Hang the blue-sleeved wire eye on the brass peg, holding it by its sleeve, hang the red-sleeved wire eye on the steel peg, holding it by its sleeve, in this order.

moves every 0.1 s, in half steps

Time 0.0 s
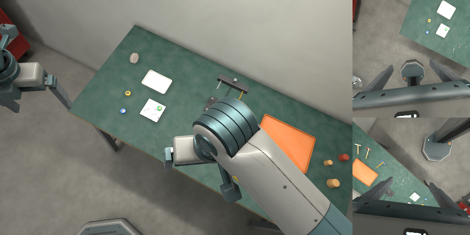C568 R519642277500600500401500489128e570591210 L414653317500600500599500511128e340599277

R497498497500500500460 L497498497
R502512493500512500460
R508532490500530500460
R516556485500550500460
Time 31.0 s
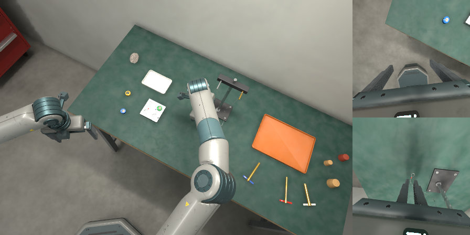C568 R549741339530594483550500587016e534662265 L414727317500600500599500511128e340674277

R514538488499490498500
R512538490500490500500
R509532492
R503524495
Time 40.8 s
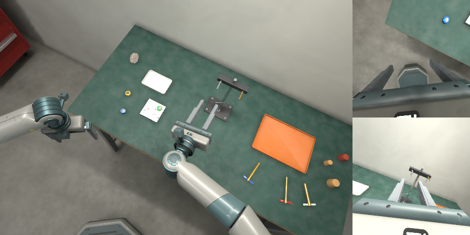C568 R541688340549517586586474456045e564660221 L414727317500600500599500511128e340674277

done
